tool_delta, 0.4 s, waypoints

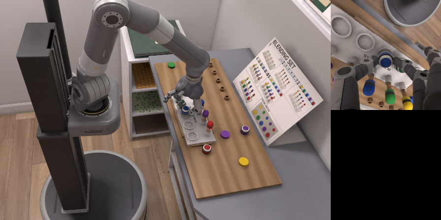R 161 1021 971, -3 100 3, -72 -4 70, 31, tips 0 -29 175, 30 95 176, 0 26 178, -30 106 172. Base. Camera 1098, 5 73 68, 100 -7 0

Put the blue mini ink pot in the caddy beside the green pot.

R500500509500500500485t500517494i500500500m500475490r500502498 B500500501
